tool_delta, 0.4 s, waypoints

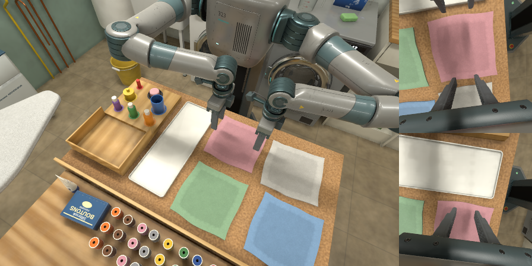R 85 697 536, 0 100 1, 49 -1 87, 51. L 242 702 443, 0 100 0, 48 0 88, 50. Base. Camera 1585, 1 82 57, 100 -2 0

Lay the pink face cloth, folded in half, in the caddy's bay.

R484501572501499500500 L502508567500500500500 B500500500
